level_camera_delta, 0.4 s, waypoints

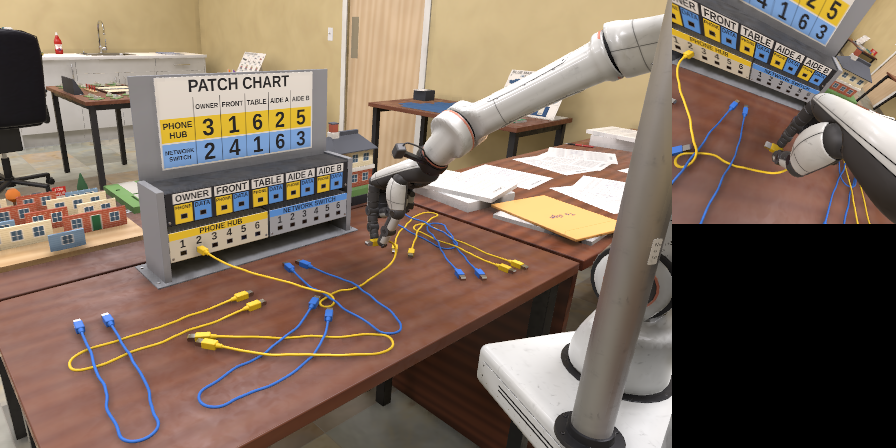R 104 416 1032, -17 98 -8, -48 -1 88, 0, tips 22 51 176, 24 79 178, 9 64 88, -15 61 79, -32 60 72. Base. Camera 508, 1 36 93, 100 -2 0

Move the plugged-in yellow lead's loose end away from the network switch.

R508498492499474499500t506538484i506464481m500500500r500500499l501500500 B500500500
